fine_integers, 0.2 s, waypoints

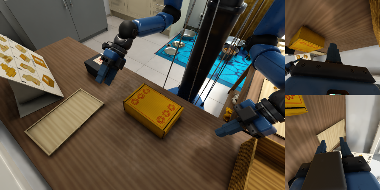R 542 -234 904, 76 0 -65, 65 1 76, 46. L 470 229 899, 44 -43 -79, 77 64 8, 0. Base. Camera 768 126 1308, -51 -36 -78, -60 80 2
54197,-23443,90367,17010,17140,7898,4569,46999,22893,89948,10951,22510,-2655,0,0,0,0

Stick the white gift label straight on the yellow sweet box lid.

53459,-23423,90838,16952,17079,7961,4569,46277,22908,90353,10933,22431,-2599,0,-4491,77,0
